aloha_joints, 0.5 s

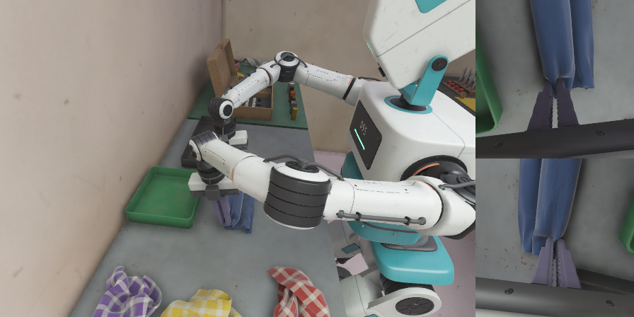R joints 102 20 -112 78 114 -82 -39, 480 -106 21, -20 0 -98, 98 1 -20, 6. L joints 104 19 -115 78 -63 80 -38, 480 104 21, -20 0 -98, -98 -1 20, 8. Torso joints 267. Base. Camera 404 626 624, 7 -81 -58, -99 -12 4
[1.808, 0.334, -2.005, 1.357, -1.100, 1.403, -0.665, 0.06, 1.775, 0.350, -1.953, 1.356, 1.997, -1.436, -0.681, 0.05, 0.267, 0.000, 0.000, 0.000]

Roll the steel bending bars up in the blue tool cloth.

[1.958, 0.419, -2.063, 1.692, -1.274, 1.209, -0.419, 0.05, 1.895, 0.456, -1.980, 1.699, 1.799, -1.270, -0.431, 0.00, 0.268, 0.000, 0.000, 0.000]
